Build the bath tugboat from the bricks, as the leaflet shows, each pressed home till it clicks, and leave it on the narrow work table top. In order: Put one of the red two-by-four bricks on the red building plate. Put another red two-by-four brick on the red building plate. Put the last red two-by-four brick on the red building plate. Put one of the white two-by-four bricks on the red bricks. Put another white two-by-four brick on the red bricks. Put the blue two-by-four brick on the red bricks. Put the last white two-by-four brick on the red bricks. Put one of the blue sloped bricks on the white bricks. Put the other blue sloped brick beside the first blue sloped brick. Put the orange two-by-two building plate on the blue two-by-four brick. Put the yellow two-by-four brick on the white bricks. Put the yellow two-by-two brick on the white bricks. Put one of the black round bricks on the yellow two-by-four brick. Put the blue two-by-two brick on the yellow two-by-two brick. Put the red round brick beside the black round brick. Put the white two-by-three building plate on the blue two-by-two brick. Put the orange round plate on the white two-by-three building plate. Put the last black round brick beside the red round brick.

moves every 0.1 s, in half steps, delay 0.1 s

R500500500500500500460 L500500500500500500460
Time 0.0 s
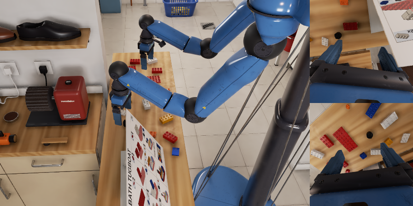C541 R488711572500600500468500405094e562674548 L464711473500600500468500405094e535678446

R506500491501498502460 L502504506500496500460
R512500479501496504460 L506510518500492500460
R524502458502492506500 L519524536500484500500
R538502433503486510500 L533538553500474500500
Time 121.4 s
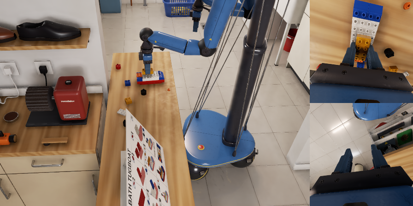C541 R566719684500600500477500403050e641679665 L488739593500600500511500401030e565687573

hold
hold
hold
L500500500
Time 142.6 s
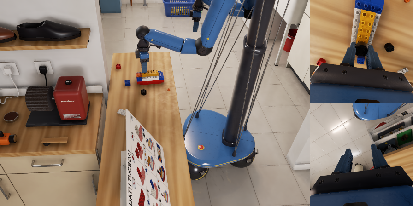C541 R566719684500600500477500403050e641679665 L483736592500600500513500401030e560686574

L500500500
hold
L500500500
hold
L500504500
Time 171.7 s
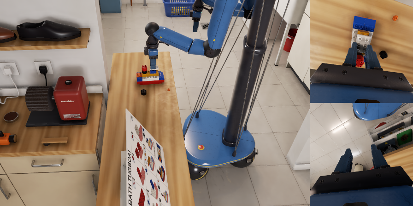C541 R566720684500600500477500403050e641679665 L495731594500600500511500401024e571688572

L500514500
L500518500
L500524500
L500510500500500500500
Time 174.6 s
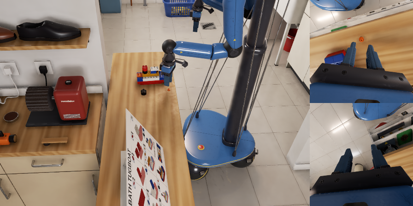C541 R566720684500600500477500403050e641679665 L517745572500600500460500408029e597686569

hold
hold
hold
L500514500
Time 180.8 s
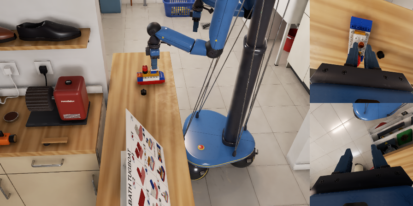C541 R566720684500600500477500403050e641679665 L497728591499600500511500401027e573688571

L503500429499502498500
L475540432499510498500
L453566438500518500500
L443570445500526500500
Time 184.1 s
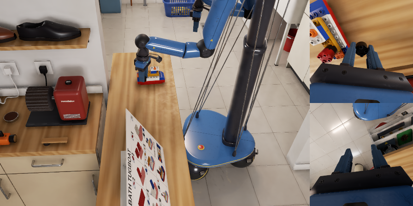C541 R566720684500600500477500403050e641679665 L482733573500600500454500411030e561686570

L489444540500538500500
L498456546502538499500
L506472553502536499500
L512490558500534500500
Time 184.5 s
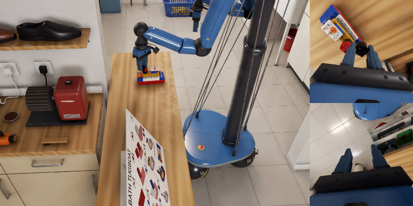C541 R566720684500600500477500403050e641679665 L482723583500600500430500428030e558686572

L514502557500530500500
L511512539500520500500
L505518521502510499500
L502514506502504499500
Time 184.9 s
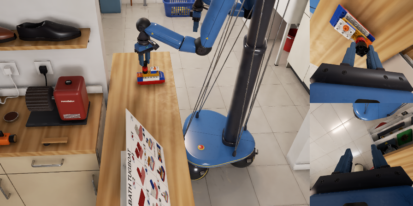C541 R566720684500600500477500403050e641679665 L484725592500600500420500440030e559686574

hold
hold
hold
L501500502
L501502502
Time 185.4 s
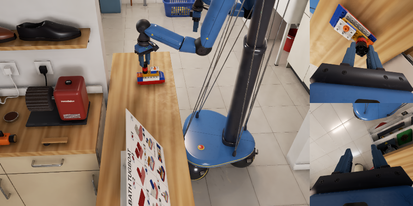C541 R566719684500600500477500403050e641679665 L484726592500600500419500441030e559686574

L502504499
L500506497
L499508498
L500512500
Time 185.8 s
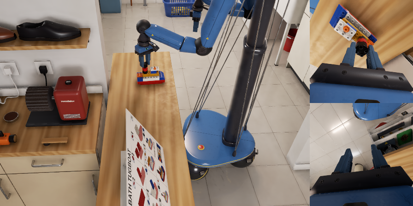C541 R566720684500600500477500403050e641679665 L484727592501600500420500441030e560686574

L501520502
L500526500
L500512500500500500500
L500502500
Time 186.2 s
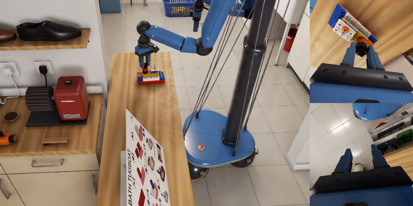C541 R566719684500600500477500403050e641679664 L484728592500600500420500441030e560686574

L500500500
hold
hold
L503500500
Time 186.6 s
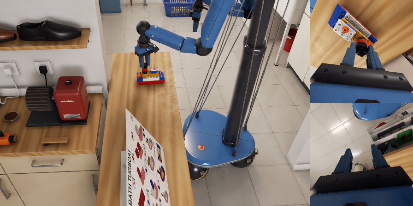C541 R566720684500600500477500403050e641679665 L484728592500600500419500441030e560686574

hold
hold
L500500500500500500513
hold
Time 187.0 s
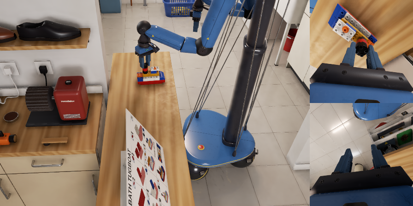C541 R566719684500600500477500403050e641679665 L484728592500600500419500441030e560686574

hold
hold
hold
hold
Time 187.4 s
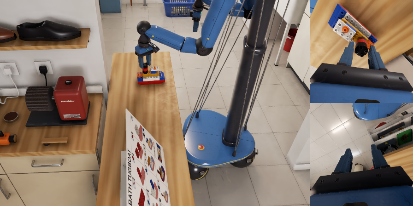C541 R566719684500600500477500403050e641679665 L484728592500600500419500441043e560686574

hold
L500492500
L500480500
L507470490500498500500
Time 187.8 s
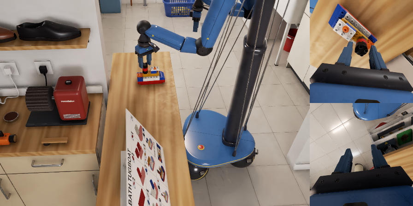C541 R566719684500600500477500403050e641679665 L484726592500600500420500441043e560686574

L523466474500492500506
L540480453500484500500
L555504436500478500500
L564520429500476500500
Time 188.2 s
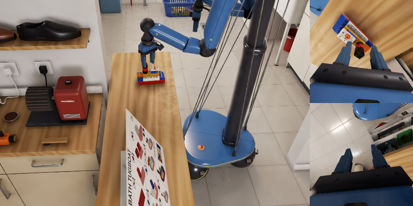C541 R566720684500600500477500403050e641679665 L492723583499600500427500432049e568687571

L568524426500476500500
L569526428499478498500
L571526434499478498500
L565520467499484498500
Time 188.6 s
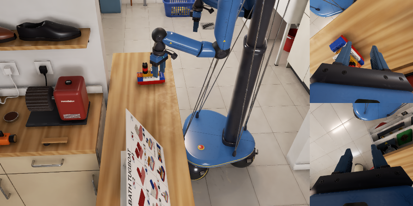C541 R566719684500600500477500403050e641679664 L508728567500600501440500420049e585688570

L552508517
L531496559498508501500
L507486584500518500500
L508478583500526500500
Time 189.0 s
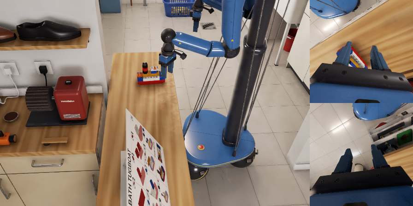C541 R566719684500600500477500403050e641679665 L515728577500600500437500422049e592687568

L526472567500532500500
L551474532502530499500
L566480492502522499500
L560488474502514499500
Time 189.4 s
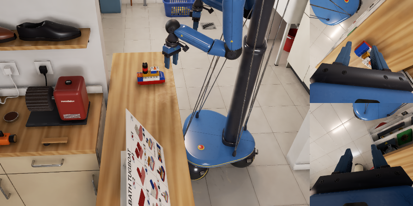C541 R566720684500600500477500403050e641679665 L525723584500600500422499437049e599685564

L541494478502510499500
L520498490500506500500
hold
hold
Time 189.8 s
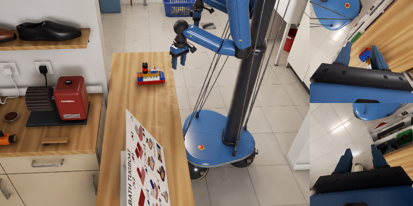C541 R566719684500600500477500403050e641679665 L531722581499600500419500441049e606683563

hold
L502500499
hold
hold
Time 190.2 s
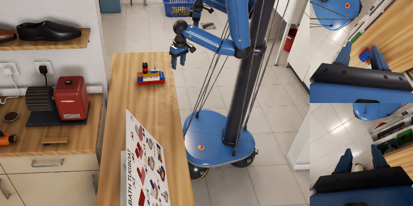C541 R566720684500600500477500403050e641679665 L530722581500600500419500441049e606683563

hold
hold
hold
hold
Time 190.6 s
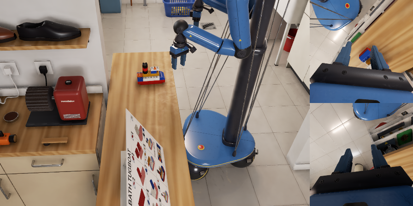C541 R566720684500600500477500403050e641679665 L530722581500600500419500441049e606683563

hold
hold
hold
hold
hold
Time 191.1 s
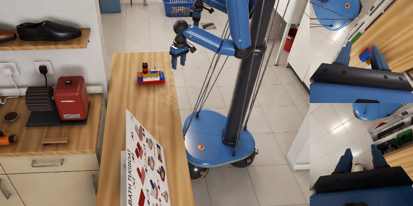C541 R566719684500600500477500403050e641679665 L530722581500600500419500441049e606683563

hold
hold
hold
hold
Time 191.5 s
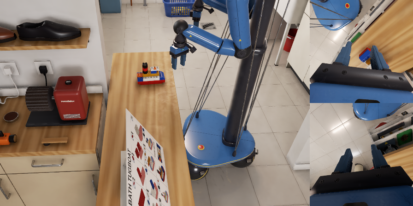C541 R566719684500600500477500403050e641679665 L530722581500600500419500441049e606683563

done
